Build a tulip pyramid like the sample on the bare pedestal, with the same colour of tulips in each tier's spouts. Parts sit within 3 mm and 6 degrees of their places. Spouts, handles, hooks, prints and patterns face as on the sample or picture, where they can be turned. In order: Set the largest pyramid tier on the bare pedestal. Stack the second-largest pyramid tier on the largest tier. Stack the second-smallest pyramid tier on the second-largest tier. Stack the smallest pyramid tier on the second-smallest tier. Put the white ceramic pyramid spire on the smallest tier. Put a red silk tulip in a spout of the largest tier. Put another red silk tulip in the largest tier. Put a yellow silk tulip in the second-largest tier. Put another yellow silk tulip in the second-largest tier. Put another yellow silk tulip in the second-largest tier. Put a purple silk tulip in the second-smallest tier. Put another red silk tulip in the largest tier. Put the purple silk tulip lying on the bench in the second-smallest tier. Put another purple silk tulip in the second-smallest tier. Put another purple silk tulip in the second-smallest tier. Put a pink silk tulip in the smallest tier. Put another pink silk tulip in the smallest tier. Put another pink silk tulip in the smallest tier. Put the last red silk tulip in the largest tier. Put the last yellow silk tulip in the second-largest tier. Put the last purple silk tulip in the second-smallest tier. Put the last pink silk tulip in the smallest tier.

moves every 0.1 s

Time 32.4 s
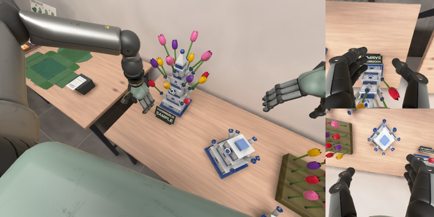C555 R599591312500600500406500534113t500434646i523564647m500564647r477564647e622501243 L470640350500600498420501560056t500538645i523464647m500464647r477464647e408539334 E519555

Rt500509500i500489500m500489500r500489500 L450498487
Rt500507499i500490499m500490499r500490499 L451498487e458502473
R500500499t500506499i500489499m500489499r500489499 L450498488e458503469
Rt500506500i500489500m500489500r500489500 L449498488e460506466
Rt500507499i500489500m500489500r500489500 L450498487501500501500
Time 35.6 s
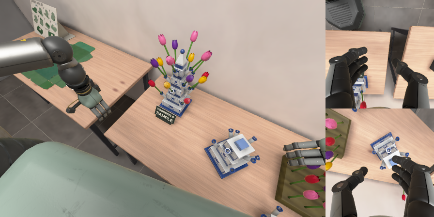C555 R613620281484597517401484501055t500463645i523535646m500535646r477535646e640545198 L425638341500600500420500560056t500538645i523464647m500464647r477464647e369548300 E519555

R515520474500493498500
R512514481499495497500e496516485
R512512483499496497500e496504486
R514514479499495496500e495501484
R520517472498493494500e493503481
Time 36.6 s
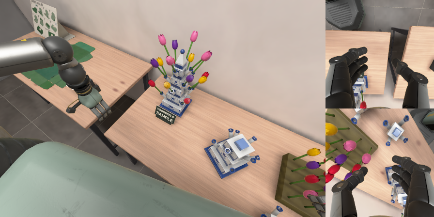C555 R635641252498600508403500477055t500463645i523535646m500535646r477535646e630560174 L425638341500600500420500560056t500538645i523464647m500464647r477464647e369548300 E519555

R527524459497490496500
R526525459497490497500
R525524460498490498500
R524525460498490499500
R523526461498490500500
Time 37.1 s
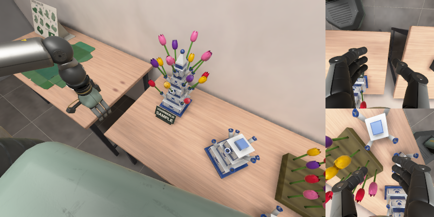C555 R651657227502600502410503457055t500463645i523535646m500535646r477535646e621567162 L425638341500600500420500560056t500538645i523464647m500464647r477464647e369548300 E519555

R522527461498490501500e487513489
R521529465499491500500e487521493
R516530472499493500500e490521497
R510525482499496500500e496512501
R504519490499498500500
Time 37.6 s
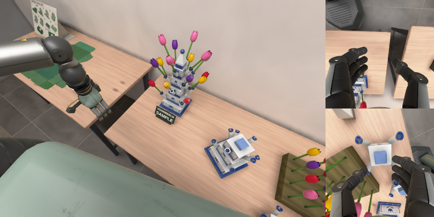C555 R660671211500600500417500445055t500463645i523535646m500535646r477535646e616575160 L425638341500600500420500560056t500538645i523464647m500464647r477464647e369548301 E519555

R501510497
hold
hold
hold
hold
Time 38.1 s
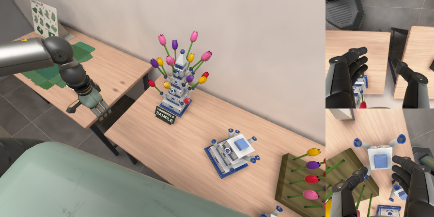C555 R660675210500600500417500444055t500463645i523535646m500535646r477535646e616576160 L425639341500600500420500560056t500538645i523464647m500464647r477464647e369548300 E519555

hold
R499499500
R499499501
hold
hold
R499500499
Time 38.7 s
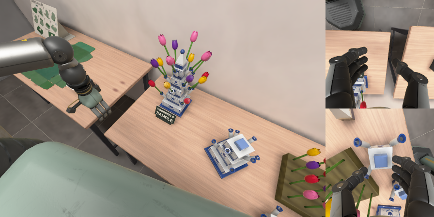C555 R660675210500600500417500444055t500463645i523535646m500535646r477535646e616576160 L425639341500600500420500560056t500538645i523464647m500464647r477464647e369548300 E519555

R498505498
R498510497
R499516497
R499519498500499499500e497513503
R499517499e494516502
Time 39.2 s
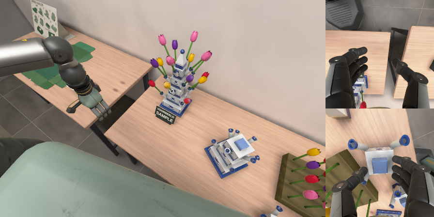C555 R660682210500600499418500443055t500463645i523535646m500535646r477535646e616579161 L425639341500600500420500560056t500538645i523464647m500464647r477464647e369548300 E519555

R499513499e495514502
R500506499
R499502499
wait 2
Rt500502500i500499500m500499500r500499500
Rt500505500i500495500m500495500r500495500
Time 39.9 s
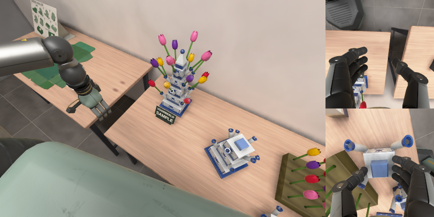C555 R660685210501600499418500443055t500463645i523535646m500535646r477535646e614582162 L425638341500600500420500560056t500538645i523464647m500464647r477464647e369548300 E519555

Rt500508500i500492500m500492500r500492500
Rt500511500i500489500m500489500r500489500
Rt500512500i500489500m500489500r500489500
Rt500502500i500499500m500499500r500499500
Rt500506498i500499499m500498499r500498499
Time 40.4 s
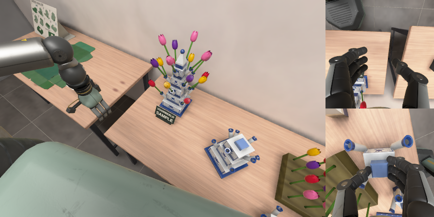C555 R660685210501600499418500443036t500472645i523525646m500526647r477526647e614582162 L425638341500600500420500560056t500538645i523464647m500464647r477464647e369548300 E519555

Rt500513495i500496498m500494498r500495498
Rt500517494i500492498m500491498r500492498
Rm500491498r500492498
R499497500t500516495i500493499m500489498r500490498
R499490500t500516495m500488497
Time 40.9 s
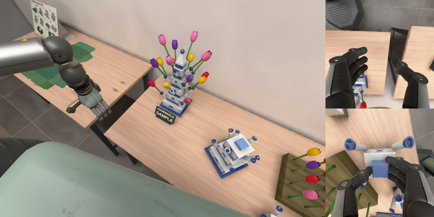C555 R659685210500600499418500443033t500476644i523520645m500526647r477525646e614582162 L425638341500600500420500560056t500538645i523464647m500464647r477464647e369548300 E519555

R498480501501500500500t500516495m500487497r500489498
R491469506501501501500i500497500
R482462511501501501500 L499500499
R474460518501501502500
R468464523502501503500e504485497
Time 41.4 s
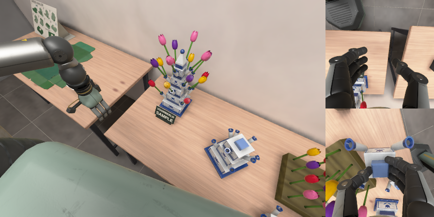C555 R651668216498600502417500444033t500476644i523520646m500526647r477525647e613579158 L426638341500600500420500560056t500538645i523464647m500464647r477464647e369548301 E519555

R464467528502502503500e507484500
R462470530502502503500e510485504
R464472532502503502500e514484509
R466475534502503502500e519482515
R468476539502503502500e524482523
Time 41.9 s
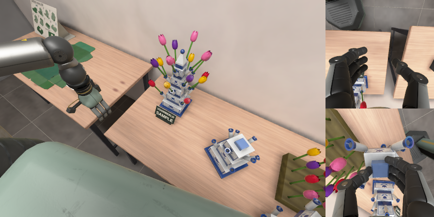C555 R633653234495600505414499449033t500476644i523520646m500526647r477525647e619569161 L426638341500600500420500560056t500538645i523464647m500464647r477464647e369548301 E519555

R471478541501504502500
R474479545501505502500
R476481545501505501500
R476480546501504500500e527481550
R475479544500504500500e525473554
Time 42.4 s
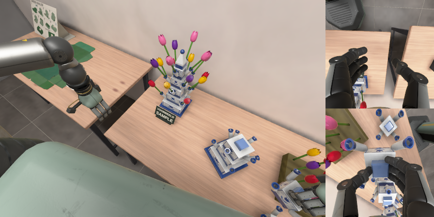C555 R619642259495600506410498456033t500476644i523520646m500526647r477525647e634560182 L426639341500600500420500560056t500538645i523464647m500464647r477464647e369548300 E519555

R475476544500504500500e522457560
R473475542499503500500e514441565
R473473540499503499500e504434566
R474471539499503499500
R471471538499502500500
